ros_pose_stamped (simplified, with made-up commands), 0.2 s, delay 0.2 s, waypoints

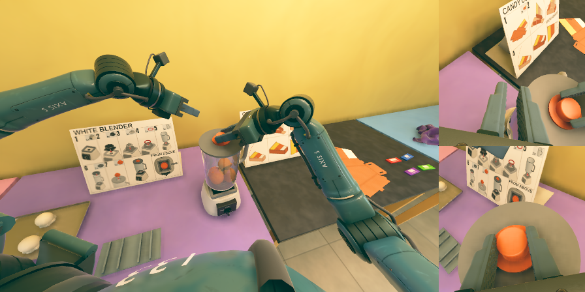R 461 106 350, 15 81 -57, 98 -18 0, 32. L 490 208 401, 68 -41 -62, -49 -87 3, 13. Base. Head 15 40. Camera 111 22 609, 74 20 -64, 26 -97 0
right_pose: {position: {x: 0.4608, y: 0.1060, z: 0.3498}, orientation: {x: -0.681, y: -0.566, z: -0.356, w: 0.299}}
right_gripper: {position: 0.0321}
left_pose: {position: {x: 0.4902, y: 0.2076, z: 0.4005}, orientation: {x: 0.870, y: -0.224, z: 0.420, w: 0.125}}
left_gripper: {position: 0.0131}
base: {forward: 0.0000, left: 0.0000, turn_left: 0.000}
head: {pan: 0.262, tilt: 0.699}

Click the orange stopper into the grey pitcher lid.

right_pose: {position: {x: 0.4607, y: 0.1069, z: 0.3377}, orientation: {x: -0.681, y: -0.566, z: -0.355, w: 0.299}}
right_gripper: {position: 0.0001}
left_pose: {position: {x: 0.4897, y: 0.2076, z: 0.4002}, orientation: {x: 0.870, y: -0.224, z: 0.420, w: 0.125}}
base: {forward: 0.0001, left: 0.0000, turn_left: 0.000}
